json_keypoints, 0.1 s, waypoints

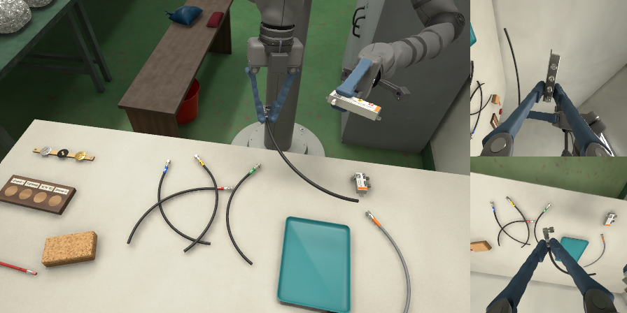R 697 -21 228, 25 -4 -97, -27 96 -11, 6. L 685 129 281, 87 -41 26, -24 11 97, 16. Camera 1228 13 753, -61 -13 -78, -16 99 -4
{"right": {"points": [667.0, -16.0, 344.0, 700.3, -33.7, 229.3, 693.3, -8.7, 226.4]}, "left": {"points": [580.5, 178.4, 249.5, 680.9, 130.9, 298.3, 689.5, 126.8, 263.2]}}

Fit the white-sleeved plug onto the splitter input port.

{"right": {"points": [670.1, -42.9, 396.9, 713.0, -54.5, 284.9, 699.1, -37.4, 280.0]}, "left": {"points": [563.3, 99.5, 250.2, 656.8, 35.9, 291.5, 661.3, 33.0, 271.8]}}
